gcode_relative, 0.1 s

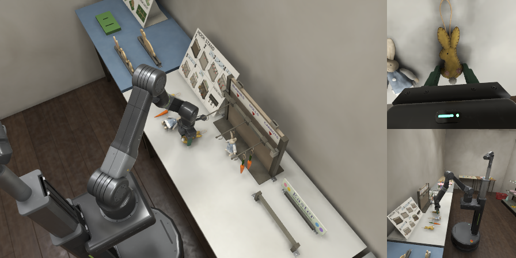R 495 214 19, -14 0 -99, 0 -100 0, 54. Base. Camera 141 -625 1456, 24 51 -83, 87 -49 -4

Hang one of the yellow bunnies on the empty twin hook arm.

G91 G1 X-1.5 Y-0.8 Z12.2 A0.8 B-2.0 C0.7 S51.2
